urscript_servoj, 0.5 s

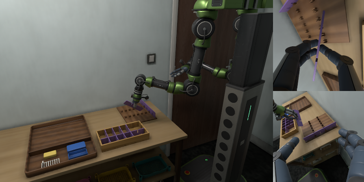R joints -16 -6 112 -104 93 -136, 433 84 1081, 38 79 -48, 84 -51 -19, 90, tips 0 -54 145, 12 53 147, -12 53 147. L joints 47 -1 104 -9 -92 -81, 418 497 935, 55 -17 -82, -62 57 -54, 0, tips 0 8 145, 12 -7 147, -12 -8 146. Torso joints 749. Base. Camera -676 1205 1592, 77 -51 -39, -56 -83 -2
servoj([-0.2718, -0.0997, 1.9574, -1.8102, 1.6283, -2.3719]) # right
rq_move(74) # right
set_thumb([0.000, -0.054, 0.145]) # right
set_index([0.012, 0.053, 0.147]) # right
set_middle([-0.012, 0.053, 0.147]) # right
servoj([0.8126, -0.0133, 1.8116, -0.1484, -1.6065, -1.4219]) # left
rq_move(255) # left
set_thumb([0.000, 0.008, 0.145]) # left
set_index([0.012, -0.007, 0.147]) # left
set_middle([-0.012, -0.008, 0.146]) # left
set_torso([0.749])
set_base([0.000, 0.000, 0.0000])

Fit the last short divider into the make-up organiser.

rq_move(72) # right
servoj([0.8433, 0.0107, 1.8201, -0.3997, -1.5175, -2.0678]) # left
set_thumb([0.000, -0.009, 0.137]) # left
set_index([0.012, 0.009, 0.140]) # left
set_middle([-0.012, 0.006, 0.139]) # left
set_base([0.000, 0.000, -0.0004])
